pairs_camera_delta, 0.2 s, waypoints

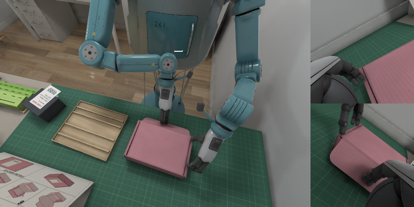R 61 33 646, 15 47 87, -30 86 -42, 96, tips 15 -12 123, 21 103 125, 4 102 126. L 139 183 524, -28 43 86, 24 -84 49, 81, tips 17 3 124, 21 -94 126, 4 -91 125. Base. Camera 630, 1 -52 -86

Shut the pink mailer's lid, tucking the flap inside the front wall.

R: position x=+0 y=-15 z=-26 rotation rx=+0.2 ry=-0.1 rz=+0.1 thumb thumb_x=+0 thumb_y=+0 thumb_z=+0 index index_x=+1 index_y=+7 index_z=-2 middle middle_x=+0 middle_y=+8 middle_z=-1 | L: position x=-1 y=+7 z=+17 rotation rx=-0.5 ry=+0.4 rz=-0.2 grip=-14 thumb thumb_x=-2 thumb_y=-5 thumb_z=+1 index index_x=+0 index_y=+2 index_z=+0 middle middle_x=+0 middle_y=-1 middle_z=+0 | base forward=+0 left=+0 turn_left=+0.0
